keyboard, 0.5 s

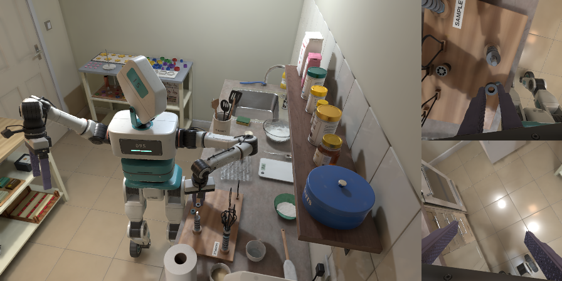R -598 784 747, -1 94 -34, -68 25 69, 128. L -18 1037 864, -3 99 15, -98 0 -20, 22. Base. Camera 1193, 2 61 79, 100 -4 0

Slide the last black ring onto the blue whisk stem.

L> a5 r24 s50 q17 x5
